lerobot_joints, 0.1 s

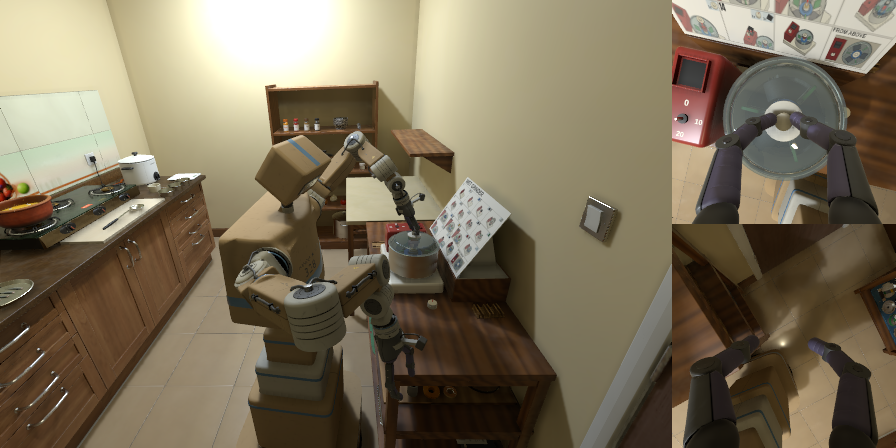R joints 123 48 -111 127 -83 -3 -78, 397 -340 142, 31 -14 -94, -42 -91 0, 57, tips 0 -37 146, 0 37 146. L joints 144 29 -125 112 -71 12 -82, 455 291 241, 39 17 -91, 38 -92 -1, 14, tips 0 15 146, 0 -16 146. Torso joints 407. Base. Camera 337 -877 822, -16 89 -43, 99 16 -4
{"right_j1.pos": 123.0, "right_j2.pos": 47.9, "right_j3.pos": -111.1, "right_j4.pos": 127.4, "right_j5.pos": -83.5, "right_j6.pos": -3.0, "right_j7.pos": -78.4, "right_grip.pos": 46, "right_thumb_x.pos": 0.0, "right_thumb_y.pos": -37.3, "right_thumb_z.pos": 145.8, "right_index_x.pos": 0.0, "right_index_y.pos": 36.7, "right_index_z.pos": 146.4, "left_j1.pos": 143.8, "left_j2.pos": 28.8, "left_j3.pos": -125.2, "left_j4.pos": 112.5, "left_j5.pos": -71.4, "left_j6.pos": 12.4, "left_j7.pos": -81.9, "left_grip.pos": 11, "left_thumb_x.pos": 0.0, "left_thumb_y.pos": 14.9, "left_thumb_z.pos": 145.6, "left_index_x.pos": 0.0, "left_index_y.pos": -15.7, "left_index_z.pos": 146.2, "t1.pos": 407.5, "forward.pos": 0.0, "left.pos": 0.0, "turn_left.pos": 0.0}

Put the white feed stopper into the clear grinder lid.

{"right_j1.pos": 123.0, "right_j2.pos": 47.9, "right_j3.pos": -111.1, "right_j4.pos": 127.4, "right_j5.pos": -83.5, "right_j6.pos": -3.0, "right_j7.pos": -78.4, "right_grip.pos": 46, "right_thumb_x.pos": 0.0, "right_thumb_y.pos": -37.9, "right_thumb_z.pos": 145.8, "right_index_x.pos": 0.0, "right_index_y.pos": 36.4, "right_index_z.pos": 146.3, "left_j1.pos": 143.8, "left_j2.pos": 28.8, "left_j3.pos": -125.2, "left_j4.pos": 112.4, "left_j5.pos": -71.4, "left_j6.pos": 12.5, "left_j7.pos": -81.9, "left_grip.pos": 16, "left_thumb_x.pos": 0.0, "left_thumb_y.pos": 19.0, "left_thumb_z.pos": 145.6, "left_index_x.pos": 0.0, "left_index_y.pos": -19.2, "left_index_z.pos": 146.2, "t1.pos": 407.4, "forward.pos": 0.0, "left.pos": 0.0, "turn_left.pos": 0.0}
